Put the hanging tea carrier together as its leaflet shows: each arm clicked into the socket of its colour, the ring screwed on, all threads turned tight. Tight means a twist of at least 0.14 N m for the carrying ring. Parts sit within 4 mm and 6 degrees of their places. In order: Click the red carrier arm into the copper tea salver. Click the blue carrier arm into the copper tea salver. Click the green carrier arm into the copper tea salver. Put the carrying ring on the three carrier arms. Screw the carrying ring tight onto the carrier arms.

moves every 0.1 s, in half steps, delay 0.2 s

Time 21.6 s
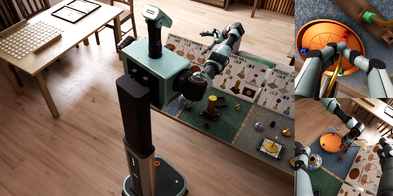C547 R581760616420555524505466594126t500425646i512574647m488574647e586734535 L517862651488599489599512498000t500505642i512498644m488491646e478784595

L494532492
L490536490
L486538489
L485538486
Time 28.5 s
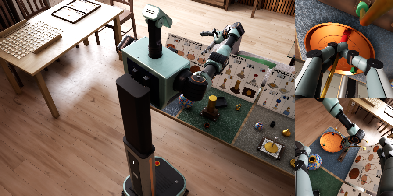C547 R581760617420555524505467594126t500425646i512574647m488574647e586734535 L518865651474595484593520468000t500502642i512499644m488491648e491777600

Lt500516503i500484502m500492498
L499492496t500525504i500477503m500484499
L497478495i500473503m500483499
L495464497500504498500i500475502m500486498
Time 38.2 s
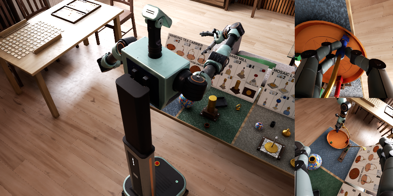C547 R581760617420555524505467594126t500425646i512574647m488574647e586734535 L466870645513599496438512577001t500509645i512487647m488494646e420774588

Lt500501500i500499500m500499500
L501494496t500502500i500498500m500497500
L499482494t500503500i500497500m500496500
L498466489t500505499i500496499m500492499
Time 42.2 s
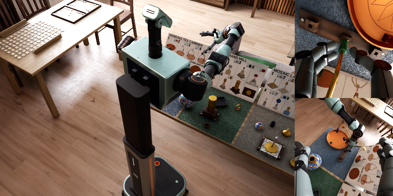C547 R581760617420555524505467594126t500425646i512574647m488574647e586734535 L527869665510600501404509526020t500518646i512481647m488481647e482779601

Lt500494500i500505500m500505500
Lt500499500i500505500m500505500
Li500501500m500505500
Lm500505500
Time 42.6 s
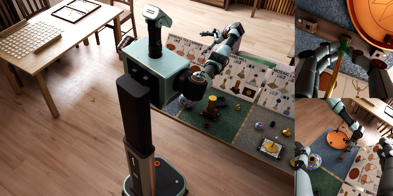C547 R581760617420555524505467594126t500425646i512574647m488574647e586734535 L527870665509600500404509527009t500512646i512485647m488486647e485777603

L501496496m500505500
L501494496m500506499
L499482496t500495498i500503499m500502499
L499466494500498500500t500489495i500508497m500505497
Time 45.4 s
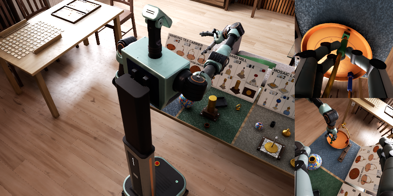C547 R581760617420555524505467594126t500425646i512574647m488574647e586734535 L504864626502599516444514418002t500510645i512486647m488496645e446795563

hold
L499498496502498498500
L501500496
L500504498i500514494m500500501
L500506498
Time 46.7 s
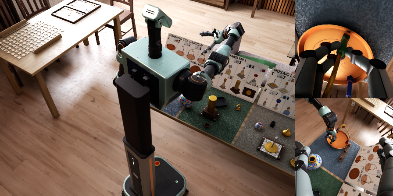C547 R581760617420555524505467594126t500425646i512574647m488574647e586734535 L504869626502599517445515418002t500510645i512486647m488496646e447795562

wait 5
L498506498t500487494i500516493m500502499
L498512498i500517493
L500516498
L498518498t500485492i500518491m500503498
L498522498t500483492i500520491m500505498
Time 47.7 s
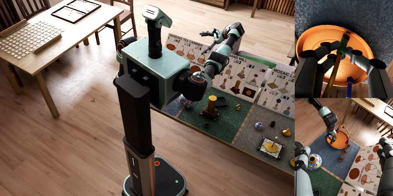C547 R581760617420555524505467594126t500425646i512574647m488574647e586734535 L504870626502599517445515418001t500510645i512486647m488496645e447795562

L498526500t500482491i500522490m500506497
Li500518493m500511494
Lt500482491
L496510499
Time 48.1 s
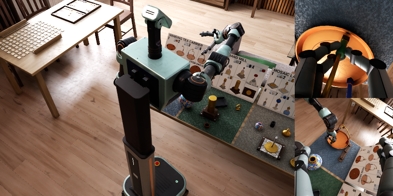C547 R581760616420555524505466594126t500425646i512574647m488574647e586734535 L505871626502598517444515418000t500508644i512486646m488497645e448795562

L496498499
L498490500
L498484500
hold
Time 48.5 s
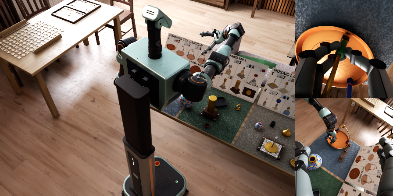C547 R581760616420555524505467594126t500425646i512574647m488574647e586734535 L505871626502599516444515418000t500508644i512486646m488498644e448795562

hold
L499492496
hold
hold
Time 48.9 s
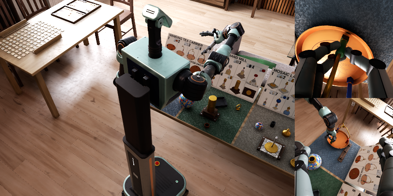C547 R581760617420555524505467594126t500425646i512574647m488574647e586734535 L504870626502599516444514418000t500508644i512486646m488498644e447795562

L504494493
L507494487
L511496478
L517496471
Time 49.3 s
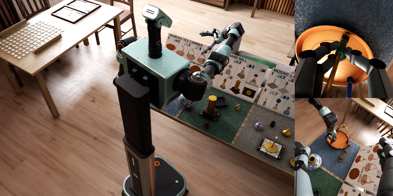C547 R581760617420555524505467594126t500425646i512574647m488574647e586734535 L504870626502599516445515418000t500508644i512486647m488498644e447795562

L517494469
L517492469
L514494476
L508494483
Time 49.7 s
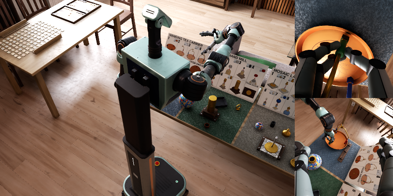C547 R581760617420555524505467594126t500425646i512574647m488574647e586734535 L507870621502599516445515418000t500508644i512486647m488498644e450796557

Li500519492m500508495
hold
hold
R506506483504504499500t500508500i500492500m500492500 L500504498t500491496i500510497m500504498
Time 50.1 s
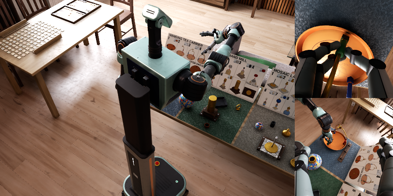C547 R581760617420555524505467594126t500425646i512574647m488574647e586734535 L509870617502599516445515418000t500508644i512486647m488498644e451796554

R517514471508508500500t500512500i500488500m500488500 L500506498t500501500i500501500m500501500
R526526457510512500500t500511500i500489500m500489500 L501502496t500502500i500499500m500499500
R535534444513514499500t500509499i500490499m500490499 Lt500503500i500497500m500497500
R540542433515514497500t500507500i500489500m500489500 L499492496t500503500i500496500m500496500
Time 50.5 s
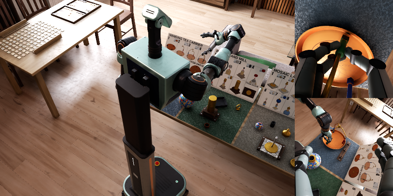C547 R583762615421555528508464593118t500432646i512567647m488567647e585743532 L510871618502599516444515418001t500509645i512485647m488498644e452796554

R550548417515518497500t500506500i500489500m500489500 L501482496t500508500i500492499m500486501
R557554402513520495500t500506500i500488500m500488500 L505470497t500517500i500484499m500474501
R562556391510518494500t500507500i500489500m500489500 L511452496t500517501i500487500m500469501
R560552389504516493500t500507500i500489500m500489500 L518440492i500493500m500478501
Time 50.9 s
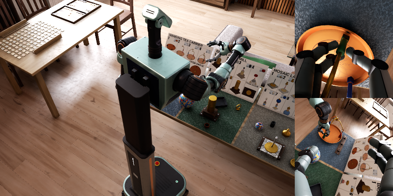C547 R592771602426553543518454587095t500442646i512554647m488554647e584764520 L510869618502599517445515418009t500513645i512481647m488493645e452796554

R556548390498514491500t500508500i500488500m500488500 L535434483505502505500m500493500
R552544389492512490500t500508500i500488500m500488500 L543430473506502508500m500502501
R551542386486510489500t500509500i500488500m500488500 L532422460502500502500t500501500
R551540384482508488500t500509500i500495500m500495500 L505424452496498499500t500501500
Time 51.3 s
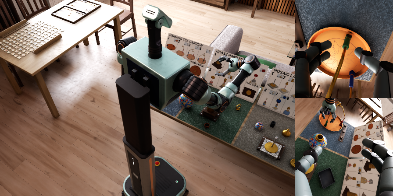C547 R605783578436555554526450582074t500450646i512541647m488541647e588779497 L514858616501598518444516419045t500530646i512469647m488466646e455797551

R548538388480508489500t500509500i500495500m500495500 L465442457497498497500
R546536387476508488500t500512500 L444462469m500501500
R544536387474508486500t500505499i500494499m500494499 L446480484498500498500
R546536389474508486500t500501500i500499500m500499500 L464490494
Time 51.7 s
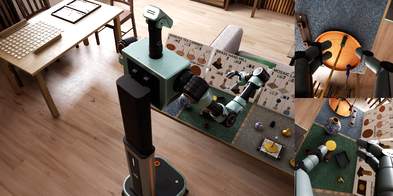C547 R618793554445567551529458586054t500460646i512531647m488531647e593782474 L516842607501598518444515418044t500531646i512470647m488469647e459796541

R550538388473508486500t500503499i500498499m500498499 L484496500498500500500
R550536390473508486500t500517496i500490497m500490497
R548536390473508486500t500504500i500501500m500501500 L500500500
R547536385473510484500
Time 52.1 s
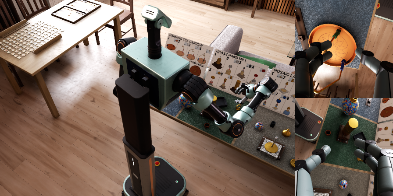C547 R628801528456581540531472591045t500466646i512528646m488528646e598777454 L508840605502599517445515418044t500531646i512470647m488470647e449795542

R544534387475510482500
R542532389476510480500
R542534387476510480500
R544536387478510479500
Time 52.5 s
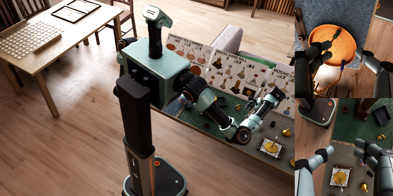C547 R640810504469591526535486593040t500471645i512528646m488528646e599769436 L508840605502599517445515418044t500531646i512470647m488470647e449795542

R544536387478512479500
R541534390480512479500
R537530400484510480500
R532526415486508480500
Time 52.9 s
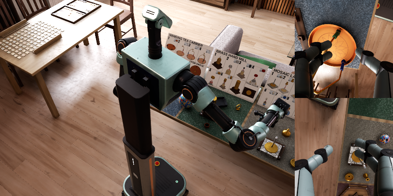C547 R651818478485598511541496591041t500470645i512528646m488528646e599756420 L508840605502599517445515418044t500531646i512470647m488470647e449795542

R522518437489508485500
R510508465494504492500
R504502484
hold
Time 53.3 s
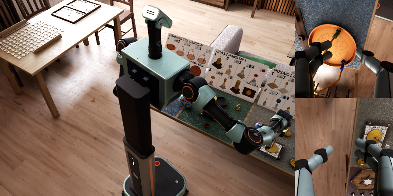C547 R658825460498600502547499588041t500470645i512528646m488528646e599743412 L508840605502599517445515418044t500531646i512470647m488470647e449795542

hold
hold
hold
hold
R494496501 L496500501
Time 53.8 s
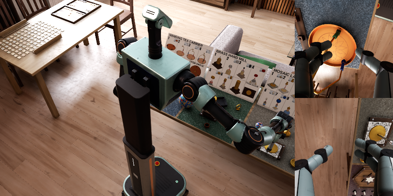C547 R659825458499600500548500588041t500470645i512528646m488528646e599742412 L508840605502599517445515418044t500531646i512470647m488470647e449795542

R494494501
L496500501
L496500501
hold
hold
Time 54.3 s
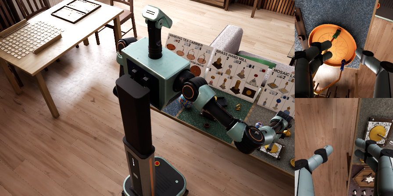C547 R659825458500600500547500588041t500470645i512528646m488528646e599741411 L508840605502599517445515418044t500531646i512470647m488470647e449795542

B500500503
B499498510
B499495521
B498492532
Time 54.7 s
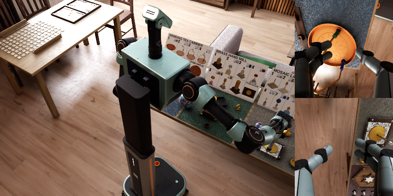C547 R659825459499600500547500588041t500470645i512528646m488528646e600741412 L507840605502599517445515418044t500531646i512470647m488470647e449795542

B497490543
B497488552
B497487559
B496485566
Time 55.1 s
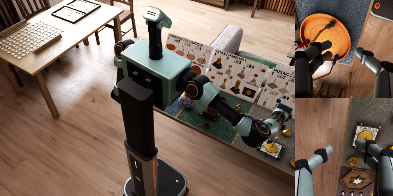C547 R664825473499600500537500593041t500470645i512528646m488528646e609741419 L497840603500599517454515412044t500531646i512470647m488470647e446795535

B496484572
B496483576
B496483577
B496482578
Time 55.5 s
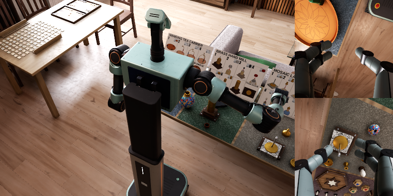C547 R669825504499600500517500599041t500470645i512528646m488528646e625741438 L479840596496599517473515405044t500531646i512470647m488470647e443795520

B496482577
B496483575
B496484571
B496485566
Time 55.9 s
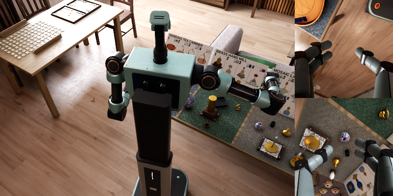C547 R668825538499600500494500600041t500470645i512528646m488528646e640741464 L461840583493599515496515401044t500531646i512470647m488470647e444795501

B496487558
B497489550
B498491539
B498494529
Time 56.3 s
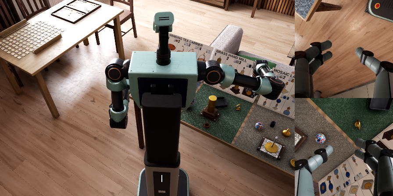C547 R660825565500600500475500597041t500470645i512528646m488528646e647741488 L449840570490599514515515402044t500531646i512470647m488470647e447795485

B499496518
hold
hold
hold
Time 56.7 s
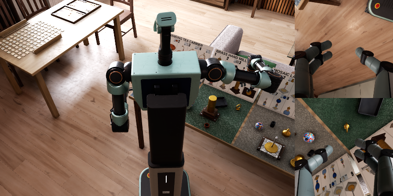C547 R656825575500600500467500595041t500470645i512528646m488528646e649741500 L445840564489599513523515404044t500531646i512470647m488470647e450795479

hold
R498510498
R498528500
R498554502500498500500
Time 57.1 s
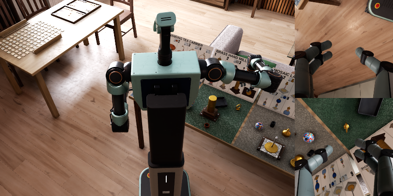C547 R656825575500600500468500595041t500470645i512528646m488528646e649741500 L445840565489599513523515404044t500531646i512470647m488470647e450795479

R496578501
R494600501500498498500
R493610503500496498500
R493604503
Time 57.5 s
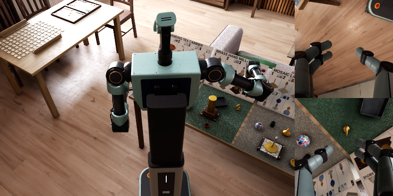C547 R655840576499600499467500594041t500470645i512528646m488528646e642757501 L445840565489599513522515404044t500531646i512470647m488470647e451795479

R494590501
R496566499
R498538498502498498500
R500514498
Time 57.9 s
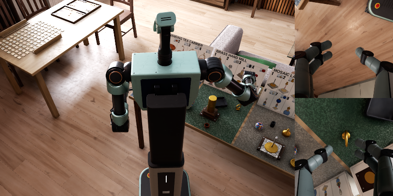C547 R654860576499600499465501594041t500470645i512528646m488528646e629774507 L445840565489599513522515404044t500531646i512470647m488470647e451795479

R498502498500500498500
hold
hold
hold
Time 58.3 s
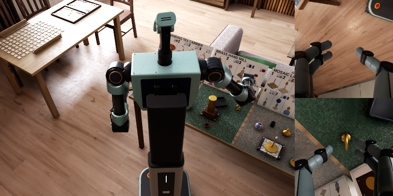C547 R654865577500600500464500593041t500470645i512528646m488528646e626776509 L445840564489599513523515404044t500531646i512470647m488470647e451795479

hold
R500496498
hold
R500498500
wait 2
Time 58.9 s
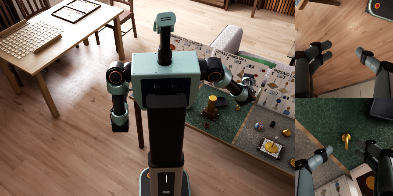C547 R655865577500600500464500593041t500470645i512528646m488528646e626776509 L445840565489599513523515404044t500531646i512470647m488470647e451795479

hold
R498504500
R498516500
R498534502
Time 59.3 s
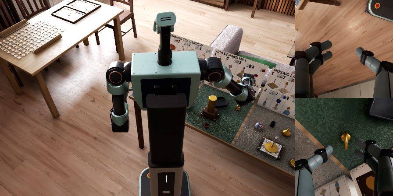C547 R655865577500600500465500593041t500470645i512528646m488528646e626776509 L445840565489599513523515404044t500531646i512470647m488470647e451795479

R497548503
R497554503502500498500
R498550502
R498538498
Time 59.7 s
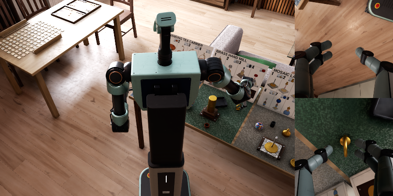C547 R655874578499600500465500594041t500470645i512528646m488528646e622778515 L445840565489599513522515404044t500531646i512470647m488470647e451795479

R498522498
R498510498500500500500
hold
hold
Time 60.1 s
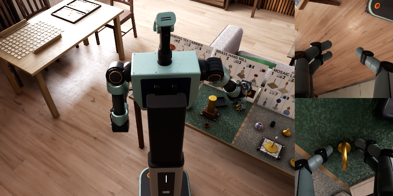C547 R655882578500600500464500593041t500470645i512528646m488528646e618779522 L445840565489599513523515404044t500531646i512470647m488470647e451795479

hold
R498500498t500505500i500495500m500495500
R498502498
Rt500505500
Rt500505500i500495500m500495500
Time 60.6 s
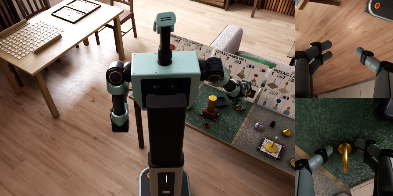C547 R655883578500600500464500593038t500472645i512527646m488527646e617779523 L445840565489599513523515404044t500531646i512470647m488470647e451795479

Rt500505500i500495500m500495500
Rt500505500
Rt500505500i500495500m500495500
Rt500505500i500495500m500495500
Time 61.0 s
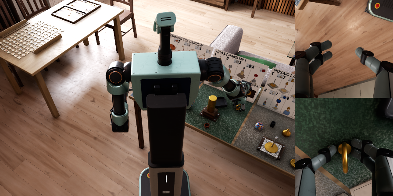C547 R655883578500600500464500593026t500478645i512521646m488521646e617779524 L445840565489599513523515404044t500531646i512470647m488470647e451795479

Rt500505500
Rt500499500i500495500m500501500
Rt500508497i500495498m500494498
R498496498t500522489i500484493m500483493
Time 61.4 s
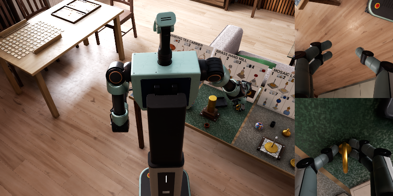C547 R655883578500600500464500593019t500481646i512517647m488518647e617779524 L445840565489599513523515404044t500531646i512470647m488470647e451795479

R498482498t500528486i500481491m500478491
R500462500
R497436503500496500500i500481492m500478491
R494414507502490500500t500526486i500480491m500477490
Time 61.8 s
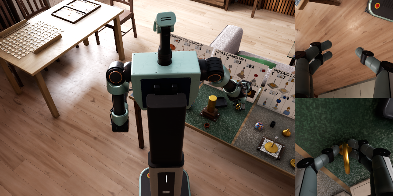C547 R655880578500600500464500593015t500484644i512515646m488517646e618779522 L445840565489599513523515404044t500531646i512470647m488470647e451795479

R485392521502478500500t500529483i500477489m500474488
R476382533502466502500t500532481i500475488m500471487
R472378543503458503500t500533480i500473487m500470485
R470378551503454503500
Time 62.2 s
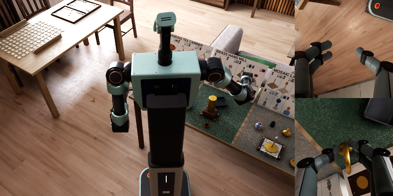C547 R653861581500600501453499588014t500485644i512515646m488517646e625777511 L445840564489599513523515404044t500531646i512470647m488470647e451795479

R467386556504450501500i500474487
R463390565504446501500
R455404572502444500500
R451420581500442498500
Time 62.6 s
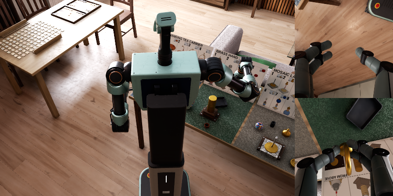C547 R646836593498600504425496566013t500485644i512513645m488518646e631770512 L445840565489599513523515404044t500531646i512470647m488470647e451795479

R444438594501440496500
R440456599499440496500
R443466596497444497500
R448472585495448497500
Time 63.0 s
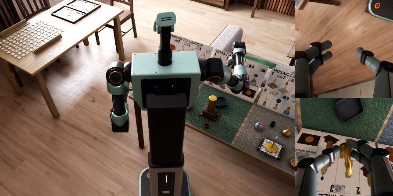C547 R635820612498600503404497527013t500485644i512513645m488518646e622772530 L445840565489599513522515404044t500531646i512470647m488470647e451795479

R462480559497462495500
R476486535500476498500
R489492514
R498494502500498498500t500532481m500469484
